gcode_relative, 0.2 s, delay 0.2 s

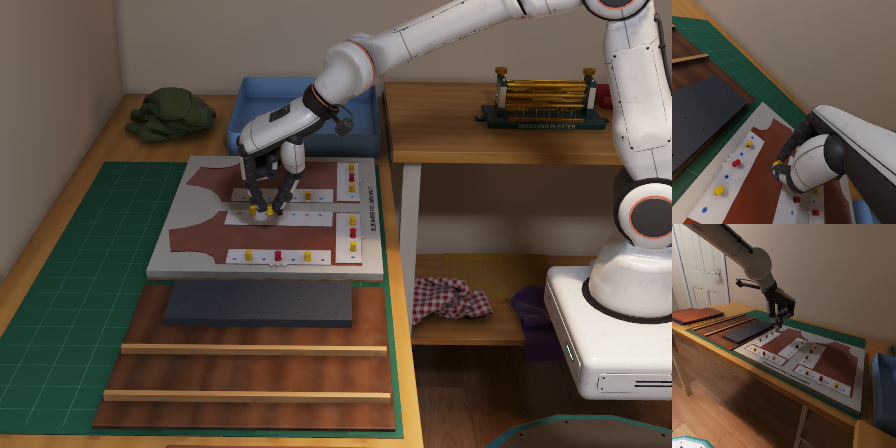R 678 -124 101, 5 -12 -99, 100 0 5, 0, tips 21 52 176, 23 79 178, 9 64 89, -15 61 80, -31 59 72. Base. Camera 562 1293 785, 0 -89 -46, -100 0 1

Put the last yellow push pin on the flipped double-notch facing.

G91 G1 X-20.0 Y-37.1 Z-6.0
